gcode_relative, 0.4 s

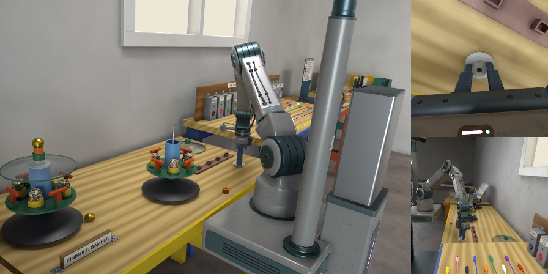R 423 -391 25, -1 0 -100, 54 -84 0, 25. Base. Camera -296 884 570, 56 -78 -29, -80 -60 7

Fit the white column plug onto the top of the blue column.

G91 G1 X3.4 Y28.8 Z52.6 A0.0 B0.0 C0.0 S10.6
